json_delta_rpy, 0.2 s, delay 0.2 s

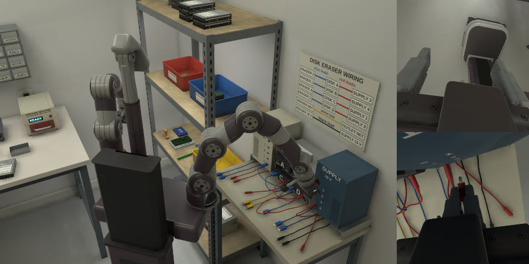R 204 -595 133, 21 -25 -95, -77 -64 -1, 10. L 322 257 242, 0 0 -100, 0 -100 0, 94. Base. Camera -995 -553 1138, 81 29 -51, 31 -95 -4

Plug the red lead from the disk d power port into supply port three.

{"right": {"grip": 0.00}}
